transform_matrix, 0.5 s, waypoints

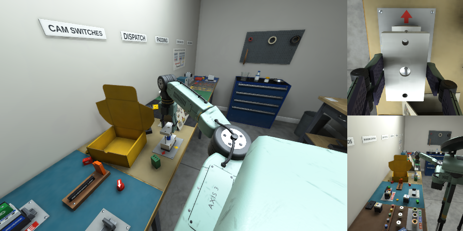R 589 -456 142, 0 0 -100, 96 30 0, 56. Base. Camera 215 -68 524, 57 -65 -50, -75 -66 0
matrix: -0.296 0.955 -0.004 0.589 0.955 0.296 -0.003 -0.456 -0.001 -0.005 -1.000 0.142; gripper: 0.056
base: 0.000 0.000 0.000

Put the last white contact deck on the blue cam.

matrix: -0.296 0.955 -0.004 0.591 0.955 0.296 -0.003 -0.456 -0.001 -0.004 -1.000 0.123; gripper: 0.048
